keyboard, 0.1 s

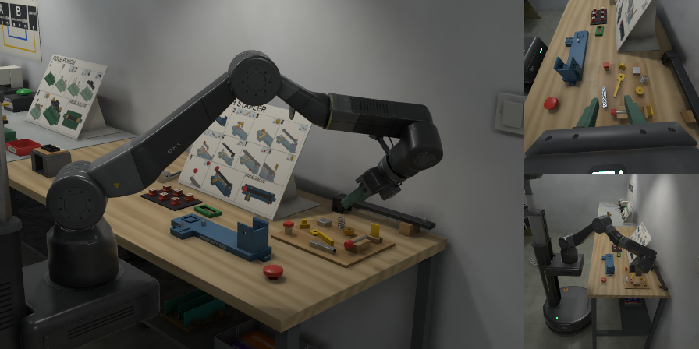R 220 524 1462, -52 70 48, 69 1 73, 46. Base. Camera 668, 1 30 95, 100 -2 0

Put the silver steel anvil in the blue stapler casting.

-
